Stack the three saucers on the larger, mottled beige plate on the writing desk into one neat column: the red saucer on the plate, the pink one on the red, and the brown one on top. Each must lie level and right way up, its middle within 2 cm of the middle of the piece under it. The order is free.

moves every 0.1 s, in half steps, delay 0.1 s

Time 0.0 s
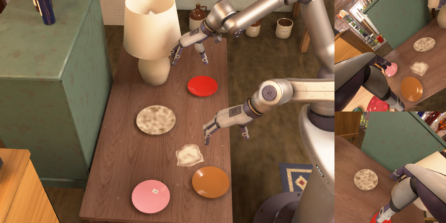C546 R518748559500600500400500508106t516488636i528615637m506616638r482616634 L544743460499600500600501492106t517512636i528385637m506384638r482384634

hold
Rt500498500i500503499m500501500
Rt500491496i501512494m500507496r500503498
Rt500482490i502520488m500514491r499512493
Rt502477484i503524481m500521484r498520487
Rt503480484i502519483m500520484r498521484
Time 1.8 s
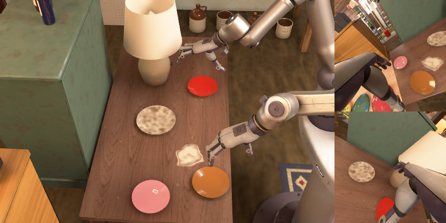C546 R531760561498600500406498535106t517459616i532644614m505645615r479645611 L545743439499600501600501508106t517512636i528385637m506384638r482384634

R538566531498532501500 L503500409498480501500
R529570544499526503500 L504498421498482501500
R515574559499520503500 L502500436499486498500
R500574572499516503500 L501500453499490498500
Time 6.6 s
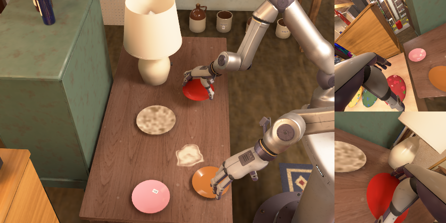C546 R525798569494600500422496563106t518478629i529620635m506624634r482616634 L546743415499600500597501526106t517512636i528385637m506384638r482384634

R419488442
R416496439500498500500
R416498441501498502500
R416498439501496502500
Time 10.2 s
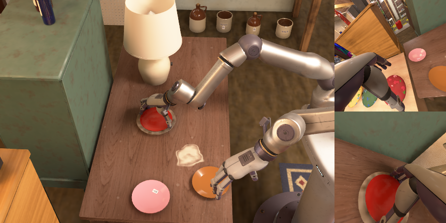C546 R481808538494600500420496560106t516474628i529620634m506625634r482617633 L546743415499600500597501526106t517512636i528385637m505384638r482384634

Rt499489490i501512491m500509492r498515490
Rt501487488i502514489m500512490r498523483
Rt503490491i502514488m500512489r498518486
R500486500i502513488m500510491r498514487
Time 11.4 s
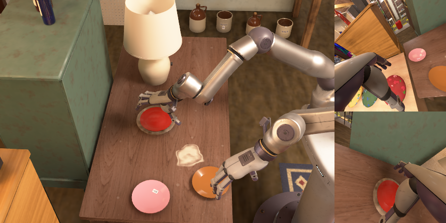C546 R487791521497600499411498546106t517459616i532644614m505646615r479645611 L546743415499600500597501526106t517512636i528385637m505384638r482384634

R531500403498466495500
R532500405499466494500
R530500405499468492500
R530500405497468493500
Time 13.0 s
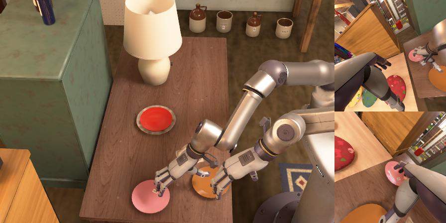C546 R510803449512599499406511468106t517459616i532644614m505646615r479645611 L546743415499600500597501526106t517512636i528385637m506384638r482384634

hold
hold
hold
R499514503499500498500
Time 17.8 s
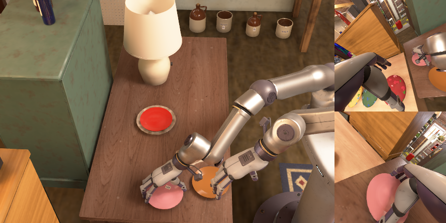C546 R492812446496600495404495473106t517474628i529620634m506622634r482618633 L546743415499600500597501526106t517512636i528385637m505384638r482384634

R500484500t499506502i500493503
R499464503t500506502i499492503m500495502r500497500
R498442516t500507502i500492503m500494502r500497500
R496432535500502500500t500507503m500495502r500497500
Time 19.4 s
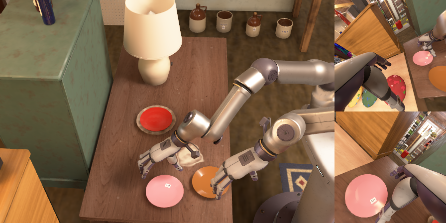C546 R490797460495600496402495481106t515476630i530627630m506629629r481628625 L546743415499600500597501526106t517512636i528385637m506384638r482384634

R503514483500504500500t501488489i502513488m500512489
R503516481500504500500t498495494
R501518478500504500500t500498497r500502498
R502518475500506500500
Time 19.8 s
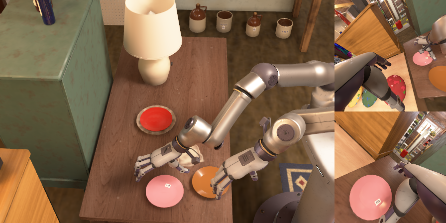C546 R490799457495600496401495484106t516459616i532645615m506646615r479645611 L546743415499600500597501526106t517512636i528385637m505384638r482384634

R504520474
R503520477500504500500
R502516479500504500500
R503514481500504500500
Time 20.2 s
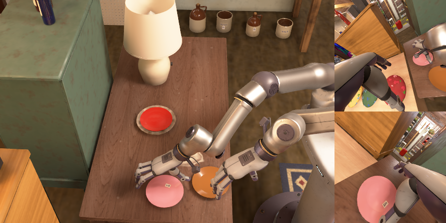C546 R491804451496600496401495487106t517459616i532645614m506646615r479645611 L546743415499600500597501526106t517512636i528385637m505384638r482384634

R502512486500504500500
R501512487
R500508489500502500500
R501506493
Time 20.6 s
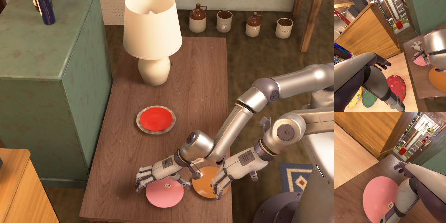C546 R491806448496600496401495490106t517459616i532645614m505646615r479645611 L546743415499600500597501526106t517512636i528385637m505384638r482384634

hold
R501500497
hold
R500500500
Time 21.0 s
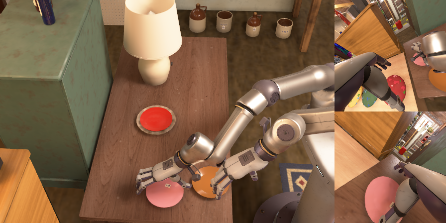C546 R492807447496600496401495490106t517459616i532645614m506646615r479645611 L546743415499600500597501526106t517512636i528385637m506384638r482384634

R501502502t499502501i499495504m500497503r500497504
R502512504t499507506i499489509m500491508r501491509
R503522503t500511510i498487512m500488511r501488511
R503524503t500512510i499488510m500488510r501488511
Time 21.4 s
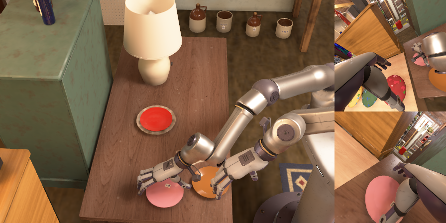C546 R492808448496600496401495490106t516463619i531638620m506640620r480640617 L546743415499600500597501526106t517512636i528385637m506384638r482384634

R503520501t500511508i499489509m500489509r501488509
R503514501t500508506i499488509m500488509r501488509
Rt500506504i499488508m500489508r501487508
Rt500498500i499493504m500488507r501488506
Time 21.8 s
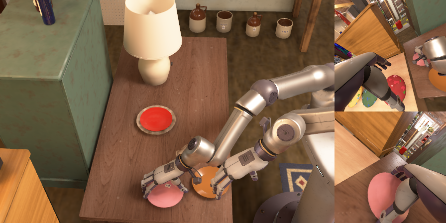C546 R493812448496600496401495490106t516475629i530625632m505626632r481625629 L546743415499600500597501526106t517512636i528385637m506384638r482384634

Rt500491493i500500499m500488505r501489504
Rt500496497i499493503m500501499r500501500
Rt500504501i499492503r500502499
Rt500509505i499489505m500502498r500498501
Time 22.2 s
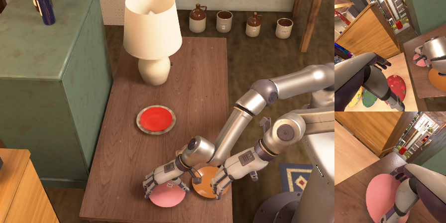C546 R493812448496600496401495490106t517469625i529620635m505618636r482617633 L546743415499600500597501526106t517512636i528385637m505384638r482384634

Rt500506503i499492503m500499500r500499500
hold
Rt500503501i499490503m500499500r500497501
R500498500t500503501i499491503r500501500
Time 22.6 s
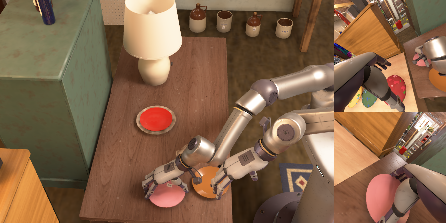C546 R493812448495600496401495490106t517474628i529619636m506619635r482617633 L546743415499600500597501526106t517512636i528385637m506384638r482384634

R498484501i499489503
R498464505t499502500r500496501
R498440516t499501500m500499500r500499500
R497432532t500508503i499492502m500495503
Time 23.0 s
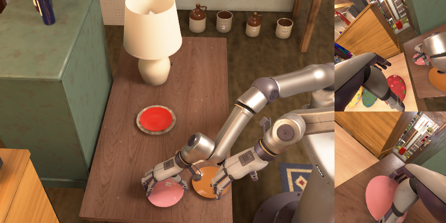C546 R492807449495600496401495490106t517477629i528611638m506618635r482615633 L546743415499600500597501526106t517512636i528385637m506384638r482384634

R493442562500506500500m500495503r500498501
R490462581502510499500t500499500i500502500m500501501r500496501
R492484556502508499500t500502503m500498501
R499496518t500507505m500497500r500498500
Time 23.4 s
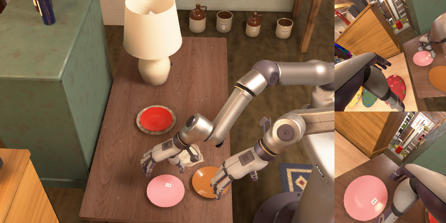C546 R491796462495600497400495495106t516481631i528608639m505616637r483613634 L546743415499600500597501526106t517512636i528385637m505384638r482384634

R501502502500500500500
Rt500504501i500499500m500498500
Rt500504500i500497500m500497500
Rt500496498i501508497m500507499r499507498
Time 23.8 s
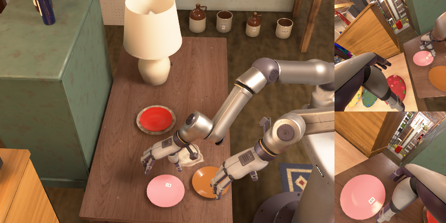C546 R491796463495600496400495495106t516488636i528610639m506612638r483611634 L546743415499600500597501526106t517512636i528385637m505384638r482384634

R500504496t500490495i502514493m500513495r499513495
R502506490t500485493i502515493m500518492r498516492
R502510486t501483491i502518489m500516489r498515490
R502512486500502500500t499483488i502519486m500518486r499514489
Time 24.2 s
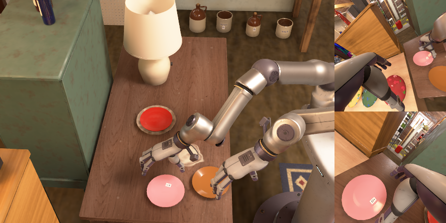C546 R491797461495600497400495495106t517477630i529623632m506626632r481626628 L546743415499600500597501526106t517512636i528385637m506384638r482384634

R502514484t498485488i502517485m500516486r498514488
R502514479t500491491i501511489m500512489
R504518474500502500500i501506494r499508492
R503520472t501498497r499505495
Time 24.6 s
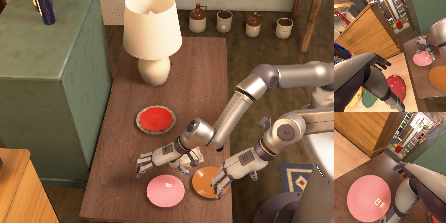C546 R491800457495600497400495496106t516460617i532643616m506644616r480641615 L546743415499600500597501526106t517512636i528385637m506384638r482384634

R504518474500502500500i500501499m500501499
R503518477
R503516477500502500500
R503514481
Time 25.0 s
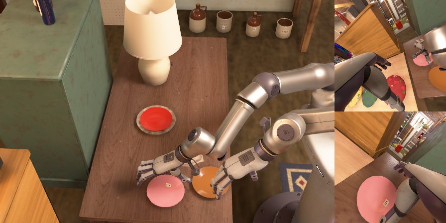C546 R492804452495600497400495498106t517459615i532644615m506646615r479645611 L546743415499600500597501526106t517512636i528385637m505384638r482384634

R503512483
R501508487
R501508488
R499506494
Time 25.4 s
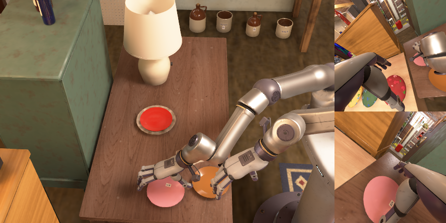C546 R493806449495600497400495498106t517459615i532644615m505646615r479645611 L546743415499600500597501526106t517512636i528385637m506384638r482384634

R499502498500502500500
R500500500
hold
hold
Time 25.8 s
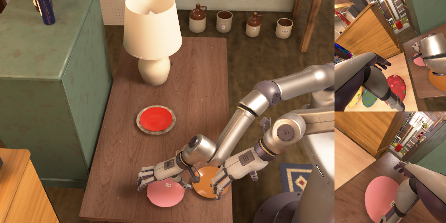C546 R493807448495600497400495499106t517459615i532644615m505646615r479645611 L546743415499600500597501526106t517512636i528385637m506384638r482384634

R501512502t500503502i499496504m500496504r500496504
R503522503t500508508i499490510m500490510r501491509
R503526503t500511510i499488511m500488511r501489511
R503520501498498501500t500512509i499488510m500488510r501489510
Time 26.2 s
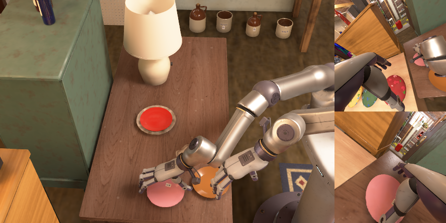C546 R493810448495600497400495499106t517464620i531638621m506640621r480639617 L546743415499600500597501526106t517512636i528385637m505384638r482384634

R503512501t500511507i498487509m500488509r501488509
Rt500508505i499488508m500488508r501487509
Rt500504504i499488508m500488508r501488508
Rt500494497i499493505m500488507r501488506
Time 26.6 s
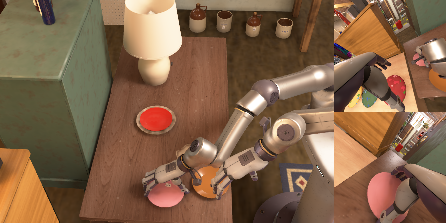C546 R493812449495600496400495498106t517476629i529624632m505625632r482624629 L546743415499600500597501526106t517512636i528385637m505384638r482384634

Rt500494496i500500499m500501499r500498501
R502504499t500499498i500501498
Rt500505502i500499499m500503497
Rt500511505i500493503m500495502r500496502
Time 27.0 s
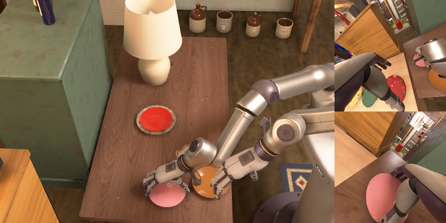C546 R493812449495600496400495498106t517472627i529622633m506624633r482620632 L546743415499600500597501526106t517512636i528385637m506384638r482384634

hold
Rt500506502
Rt499505502i500492503m500496501r500499500
R500500500t499504501r500498501
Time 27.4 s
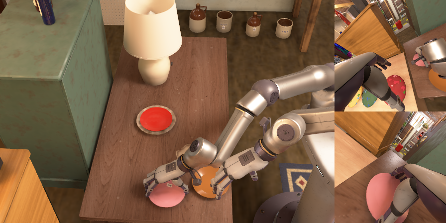C546 R493812448495600496400495498106t517478630i529620634m505620635r482618633 L546743415499600500597501526106t517512636i528385637m506384638r482384634

R500498500
R500494500
R500488500
R500484500
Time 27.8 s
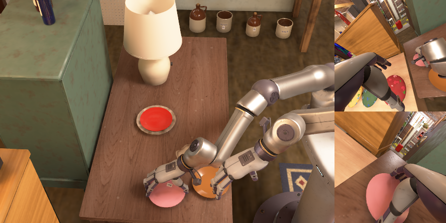C546 R493811448495600496400495498106t517478630i529619635m505620635r482618633 L546743415499600500597501526106t517512636i528385637m505384638r482384634

R500480500t498504501i500493502r500497501
R500476500
R500472500
R500472500
